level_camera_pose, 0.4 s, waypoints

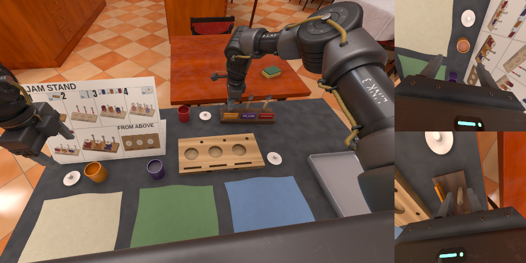R 151 520 552, 0 100 0, 1 0 100, 34. L -359 373 224, 0 100 1, -10 -1 100, 80. Base. Head -7 53. Camera 585, 0 80 61, 100 0 0
R538630388500600500501500600034 L410593306500600501490499600080 B500500500 E500500

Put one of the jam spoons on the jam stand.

R538630388500600500501500600026
